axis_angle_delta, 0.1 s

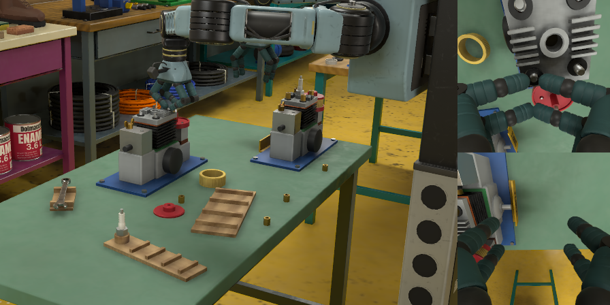R 491 -126 208, 0 -1 -100, 100 7 0, 75, tips 19 -45 131, 19 46 131, -19 46 131, -19 -45 131. L 545 180 155, 0 0 -100, 100 -10 0, 7, tips 19 12 108, 19 -12 108, -19 -6 108, -19 6 108. Base. Camera -489 1617 648, 49 -81 -32, -85 -53 3

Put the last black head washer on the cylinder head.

right position: 0.0 0.0 0.0; gripper: 7.4; thumb: 0.0 0.0 0.0; index: 0.0 0.0 0.0; middle: 0.0 0.0 0.0; ring: 0.0 -0.1 0.0
left position: 0.0 0.0 -0.4; gripper: 0.0; thumb: 0.0 -0.1 -0.1; index: 0.0 0.2 -0.1; middle: 0.0 0.3 -0.1; ring: 0.0 -0.3 -0.2
base: 0.0 0.0 0.0
